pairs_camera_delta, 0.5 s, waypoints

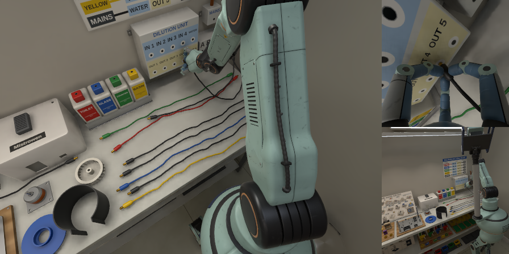R -20 -297 851, -43 -26 86, 33 85 42, 12, tips 0 -12 132, 14 7 132, -13 7 132. Base. Head -32 58. Camera 695, 0 -53 -85

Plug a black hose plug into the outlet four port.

position x=-4 y=-6 z=+3 rotation rx=+1.7 ry=-0.8 rz=+0.5 grip=-12 thumb thumb_x=+0 thumb_y=+4 thumb_z=-3 index index_x=-17 index_y=-8 index_z=-12 middle middle_x=+15 middle_y=-8 middle_z=-11 | base forward=+0 left=+0 turn_left=+0.0
